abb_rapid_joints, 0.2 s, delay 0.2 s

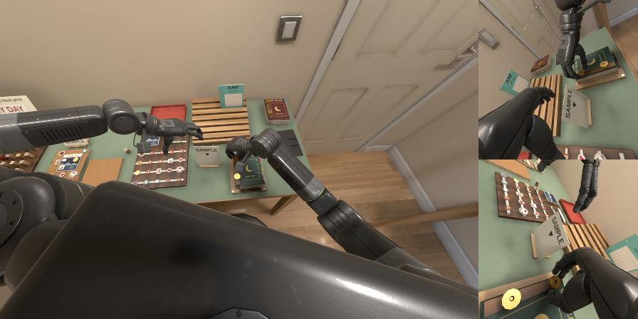R joints 30 5 -58 97 33 -70 -5, 354 125 79, 0 0 -100, 38 92 0, 28, tips 15 26 124, 24 69 125, 6 69 125, -10 40 66, -21 39 59. L joints 95 94 -121 128 79 -34 -9, 307 315 163, 0 0 -100, -73 68 0, 96, tips 15 23 117, 21 -117 118, 4 -118 119, -13 -118 115, -28 -115 94. Torso joints 396. Base. Head 17 62. Camera 52 22 669, 45 14 -88, 29 -96 0
T_ROB_R: MoveAbsJ [30.4,5.2,-57.8,96.6,32.8,-70.5,-4.6], vmax, fine, tool0;
T_ROB_R: g_MoveTo 27.6;
T_ROB_R: Set_thumb [15.3,26.3,123.9];
T_ROB_R: Set_index [23.7,68.7,125.3];
T_ROB_R: Set_middle [6.4,69.1,125.2];
T_ROB_R: Set_ring [-9.9,40.0,65.7];
T_ROB_R: Set_little [-21.5,39.3,59.0];
T_ROB_L: MoveAbsJ [94.7,94.0,-120.6,128.4,78.9,-33.6,-9.5], vmax, fine, tool0;
T_ROB_L: g_MoveTo 96.0;
T_ROB_L: Set_thumb [15.0,23.3,117.1];
T_ROB_L: Set_index [21.0,-117.0,117.7];
T_ROB_L: Set_middle [3.9,-117.5,118.9];
T_ROB_L: Set_ring [-12.5,-118.0,114.9];
T_ROB_L: Set_little [-28.3,-114.9,94.4];
Set_torso [396.3];
Set_base [0.0,0.0,0.0];
Set_head [16.9,61.9];

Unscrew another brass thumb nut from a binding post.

T_ROB_R: MoveAbsJ [29.8,5.3,-58.0,97.0,31.4,-70.1,-3.6], vmax, fine, tool0;
T_ROB_R: g_MoveTo 17.0;
T_ROB_R: Set_thumb [15.4,32.5,124.4];
T_ROB_R: Set_index [23.8,66.5,125.2];
T_ROB_R: Set_middle [6.4,61.0,125.2];
T_ROB_R: Set_ring [-10.0,40.1,66.0];
T_ROB_R: Set_little [-21.2,39.3,59.3];
T_ROB_L: MoveAbsJ [94.7,94.0,-120.6,128.4,78.8,-33.6,-9.4], vmax, fine, tool0;
T_ROB_L: Set_thumb [15.1,23.0,117.2];
T_ROB_L: Set_index [21.1,-116.9,117.1];
T_ROB_L: Set_middle [3.9,-118.3,118.5];
T_ROB_L: Set_ring [-12.6,-117.9,114.6];
T_ROB_L: Set_little [-28.1,-115.2,94.1];
Set_base [0.0,-0.1,0.0];
